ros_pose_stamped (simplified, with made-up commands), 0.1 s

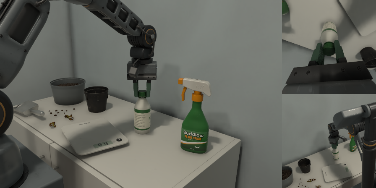R 548 2 147, 2 0 -100, -64 77 -1, 29. Camera -62 -572 412, 69 66 -31, 69 -72 0
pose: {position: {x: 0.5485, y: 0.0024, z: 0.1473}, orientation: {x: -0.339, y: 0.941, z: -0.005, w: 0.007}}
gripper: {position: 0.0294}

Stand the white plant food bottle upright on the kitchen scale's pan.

pose: {position: {x: 0.5476, y: 0.0025, z: 0.1268}, orientation: {x: -0.314, y: 0.949, z: -0.001, w: -0.001}}
gripper: {position: 0.0001}
